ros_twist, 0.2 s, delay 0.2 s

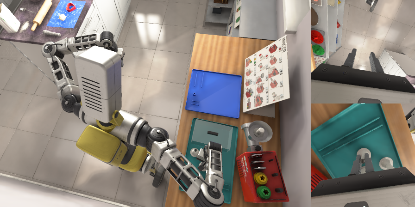R 96 -463 913, -25 0 -97, 4 100 -1, 12. L 389 204 1125, 0 0 -100, -27 96 0, 40. Base. Camera -113 -379 2076, 34 25 -90, 43 -90 -9

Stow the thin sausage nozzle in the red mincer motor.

right_twist: {linear: {x: 0.049, y: -0.134, z: 0.191}, angular: {x: -0.59, y: -0.23, z: 0.03}}
right_gripper: {position: 0.000}
left_twist: {linear: {x: 0.000, y: 0.000, z: 0.000}, angular: {x: 0.00, y: 0.00, z: 0.00}}
left_gripper: {position: 0.040}
cmd_vel: {linear: {x: 0.000, y: 0.000}, angular: {z: 0.00}}
